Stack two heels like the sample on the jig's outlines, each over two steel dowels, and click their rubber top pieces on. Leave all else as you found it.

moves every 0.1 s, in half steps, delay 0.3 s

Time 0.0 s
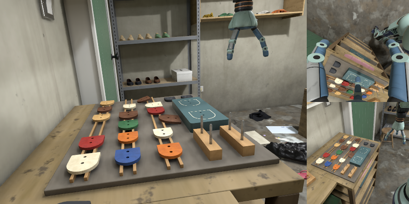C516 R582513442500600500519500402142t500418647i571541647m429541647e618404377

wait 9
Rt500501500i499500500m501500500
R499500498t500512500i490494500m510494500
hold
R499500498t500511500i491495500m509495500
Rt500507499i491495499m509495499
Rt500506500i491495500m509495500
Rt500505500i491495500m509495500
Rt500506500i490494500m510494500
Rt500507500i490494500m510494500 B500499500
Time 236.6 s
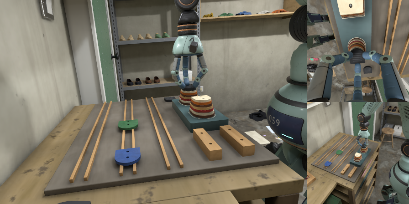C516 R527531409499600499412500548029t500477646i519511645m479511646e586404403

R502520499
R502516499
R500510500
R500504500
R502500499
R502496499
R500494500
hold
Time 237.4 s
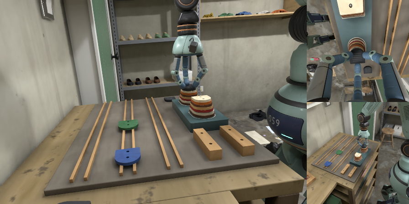C516 R527531409500600499412500548029t500477646i519511646m479512646e587404403

hold
R500500500
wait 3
Rt500512494i485491491
Rt500507496i490494494m511494494
Rt500496499i502501498m500500498
Rt500487501i512507501m489506501
Rt500484501i515509501m487508501
Rm487508502
Rt500494500m494504500
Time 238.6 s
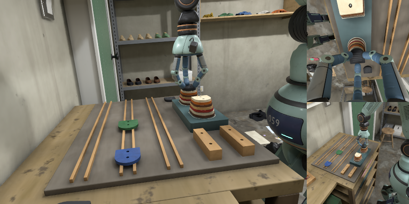C516 R527531409499600500412500548034t500474645i521512645m478512645e587404403

Rt500499500i502501500
hold
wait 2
R500488500
R501474502
R497466512
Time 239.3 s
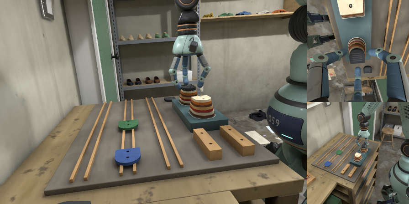C516 R527531409499600500412500548061t500462646i533519646m467519646e587404403

R489464528
R478476551500502500500
R468494576500504500500
R461508590502506499500
R460516592502506499500
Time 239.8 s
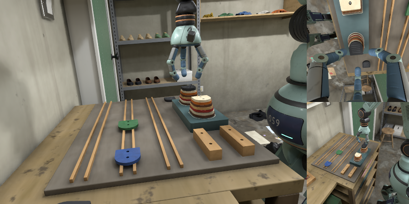C516 R526523413499600499412499548061t500462646i533519646m467519646e591402403

R465528584502504499500
R472540567502504499500
R482540542
R491532518
R497518504
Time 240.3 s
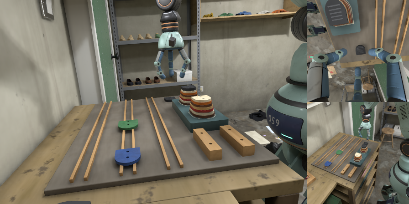C516 R515529437500600499415501552061t500462646i533519646m467519646e576409413

hold
R502502499
hold
Rt500502500i498499500m502499500
R500510500t500505499i494496499m506496499
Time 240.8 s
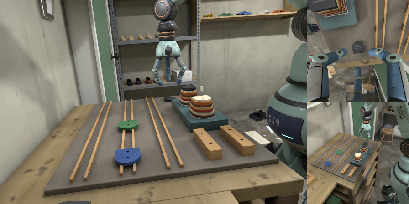C516 R514533440500600500415500553061t500462646i533519646m467519646e573411415

R500522500t500502500i499499500m501499500
R501536502t500507499i491495498m509495498
R499546503t500499501i502501501m498501501
R501550502
R500548500
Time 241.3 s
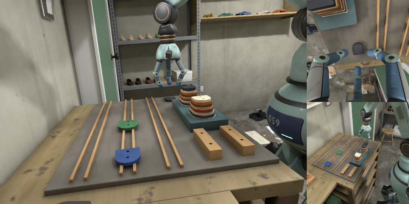C516 R514538440500600500415500553052t500465646i530517646m470517646e570413416

R500536500t500498500
R500524500
R502512499
hold
R500500500
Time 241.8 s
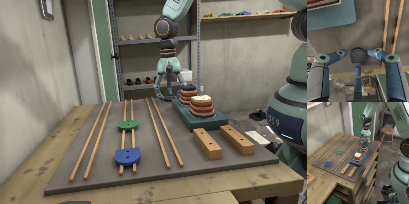C516 R514549440500600500415500553056t500464647i531518647m469518647e564418418

hold
Rt500504500i496498500m503498500
Rt500512500i489494500m511494500
Rt500512500
Rt500512500i489494500m511494500
Rt500502499i497498499m504498499
Rt500507497i490493495m510494495
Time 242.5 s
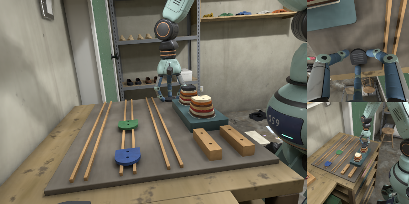C516 R514549440500600500415500553041t500472647i525515647m475514647e564418418

Rt500513494i482489491m517490491
Rt500517493i479487489m520488490
Rt500516494i481489491m517490492
Ri482488491m517490492
Rt500510496i489493495m511494495
Ri489492495m511493495
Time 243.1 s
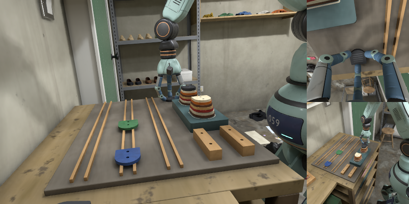C516 R514549440500600500415500553032t500475646i520513645m480512645e564418418

Rt500509496i488491494m512493494
Rt500510496i487491493m513492493
R500500500t500511496i485490493m514492493
R502488499t500511495i485490492m515491492
R501462497
R503436492
R508424474
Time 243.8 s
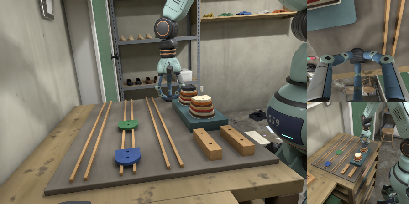C516 R514548440500600500415500553029t500477645i519512645m481511645e565417418

R514424451
R519438429
R523456415
R526472407
R526484403
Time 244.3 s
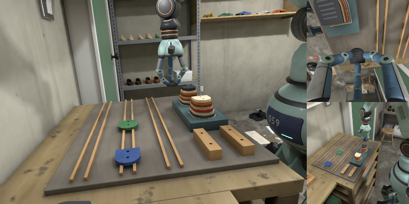C516 R516530432500600500415499553029t500477645i519512645m481511645e576410412

R528494402
R528498402
R527500400
R528502402
R525504406
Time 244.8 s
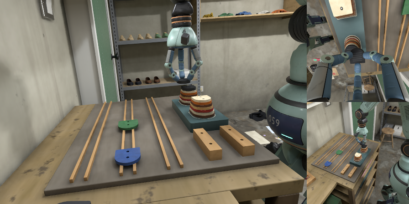C516 R525525404500600501415499553029t500477645i519512645m481511645e589403401

R523506415
R516512441
R507518468
R503514488t500510496i486491493m514493493
Rt500507497i490493495m510495495
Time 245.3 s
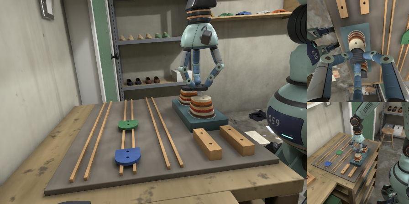C516 R532526381500600501415499553029t500477645i519512645m481511645e592402396

hold
hold
hold
R498504501498494501500
R496506502496486502500
R496508502497488499500
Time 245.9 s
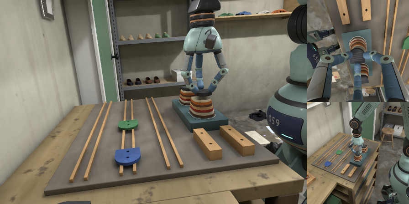C516 R532528379500600500415500553030t500476645i519512645m481511645e591402396

R496510502
R498510501
R500508500
R500506500
Rt500509496i488492494m512494494
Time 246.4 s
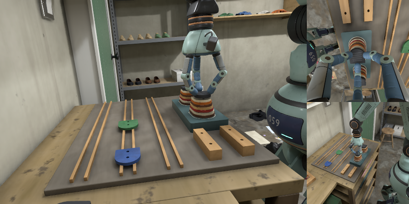C516 R531530379500600499412501547030t500476645i519512645m481511645e588403396

Rt500511496i486491493m513493493
Rt500512495i485490492m515492492
hold
R500506500
R500510500
R500512500
R502516499
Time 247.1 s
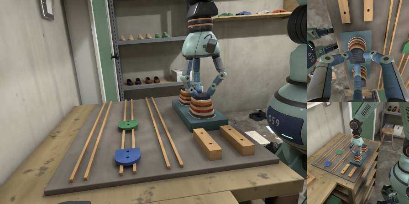C516 R531531379500600498412501547030t500476645i519512645m481510645e588403396

R502518499
R500520500
R500524500
R502526499
R502526499
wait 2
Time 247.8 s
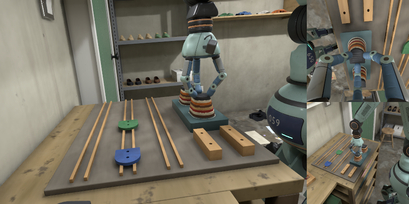C516 R531531379500600498412501547030t500476645i519513645m480511644e587404396

R501530502
R501534502
R502536499
R502536499
R500538500
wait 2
R502532499
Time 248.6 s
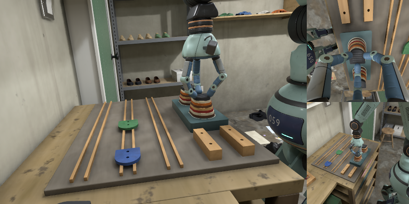C516 R531532379500600498411501546030t500476644i519513644m480511644e587404395

R502528499
R502522499
R502516499
R500510500
R501504502
R503500501
R502496499
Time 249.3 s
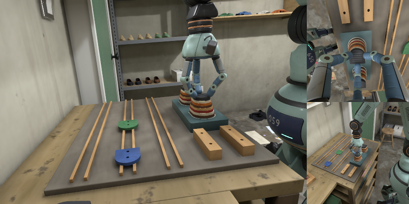C516 R531531379500600498411501547030t500477644i519513644m480511644e587404396

hold
R500496500
hold
hold
R500500500
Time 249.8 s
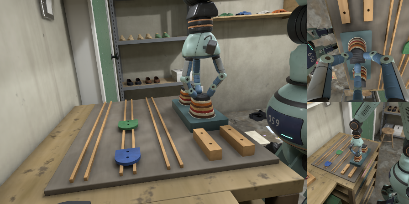C516 R531531379500600499412501547030t500477645i519513645m480511645e588404396

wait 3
Rt500510496i487491493m514493493
Rt500499499i498497498m502499498
Rt500483501i514507501m486509501
Rt500476502i522511502m478513502
Rt500476502i523512502m478514502
Rt500487501i514508501m487508501
Rt500496500
Ri502501500
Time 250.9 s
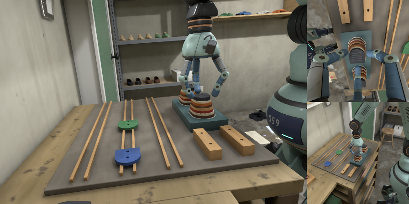C516 R531531379500600499412501547069t500456647i536521647m463521647e588404396

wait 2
R500496500
R503484501
R503464501
R503440501
R509424500
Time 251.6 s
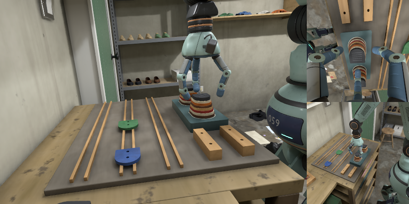C516 R531530379500600499412501547080t500452647i542524647m459524647e589403396

R521414501
R530412503500500500500
R538420504
R535436503
R524458504
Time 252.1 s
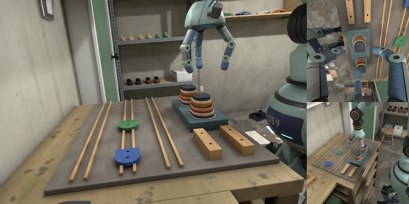C516 R536509380500600498412500547080t500452647i542524647m459524647e606398400

R512476503
R504490500
hold
hold
hold
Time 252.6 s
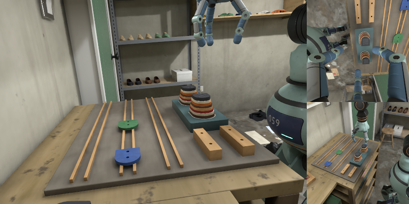C516 R541498381500600498412500547080t500452647i542524647m459524647e617397403

hold
hold
hold
hold
hold
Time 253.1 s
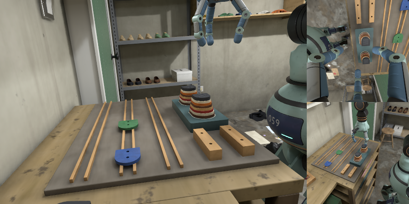C516 R541498381500600498412501547080t500452647i542524647m459524647e617397403

hold
hold
hold
hold
hold
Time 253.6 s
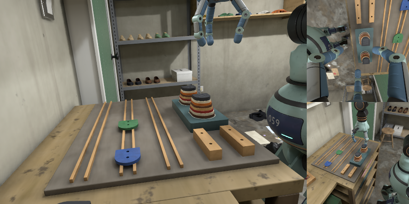C516 R541498381500600498412501547080t500452647i542524647m459524647e617397403

done
